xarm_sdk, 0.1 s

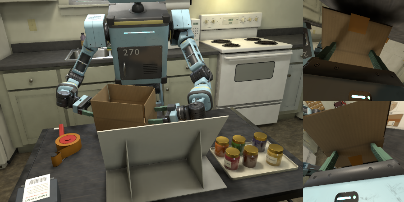R 382 -229 865, 33 92 -20, 93 -35 -11, 100. L 491 45 866, -36 -91 -20, 93 -34 -11, 101. Base. Camera 1488 -23 1362, -92 5 -39, 7 100 -3
right.set_servo_cartesian([381.6, -228.7, 865.0, -152.4, -76.9, 42.3])
right.set_gripper_position(776)
left.set_servo_cartesian([490.8, 44.6, 866.5, -151.7, 77.0, 97.4])
left.set_gripper_position(778)
base.move(0.0, 0.0, 0.0)

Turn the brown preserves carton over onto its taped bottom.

right.set_servo_cartesian([384.5, -226.1, 851.5, -180.4, -76.2, 68.6])
right.set_gripper_position(771)
left.set_servo_cartesian([487.6, 39.4, 852.7, -180.3, 77.5, 68.0])
left.set_gripper_position(772)
